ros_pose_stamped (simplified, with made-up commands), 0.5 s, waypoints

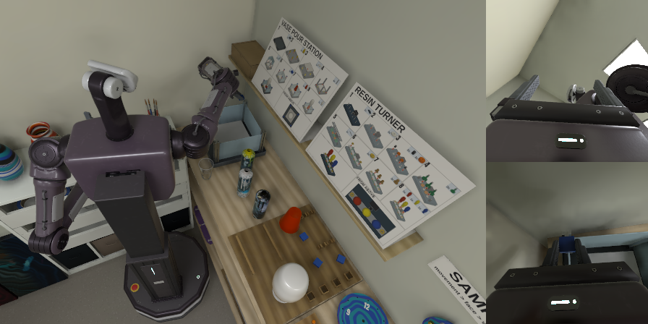R 628 -513 215, 13 -69 -71, -98 -18 0, 30. L 230 183 429, 0 0 100, -95 32 0, 110. Base. Camera -585 -204 1174, 60 -19 -78, -19 -98 9
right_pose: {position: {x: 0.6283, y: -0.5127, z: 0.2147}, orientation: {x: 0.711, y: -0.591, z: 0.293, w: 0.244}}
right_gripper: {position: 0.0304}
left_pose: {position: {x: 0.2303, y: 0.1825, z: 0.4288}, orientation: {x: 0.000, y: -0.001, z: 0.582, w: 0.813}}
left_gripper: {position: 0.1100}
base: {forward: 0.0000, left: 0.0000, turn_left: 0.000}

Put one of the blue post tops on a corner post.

right_pose: {position: {x: 0.6291, y: -0.5139, z: 0.2027}, orientation: {x: 0.712, y: -0.590, z: 0.294, w: 0.243}}
right_gripper: {position: 0.0000}
left_pose: {position: {x: 0.2303, y: 0.1834, z: 0.4288}, orientation: {x: 0.000, y: -0.001, z: 0.582, w: 0.813}}
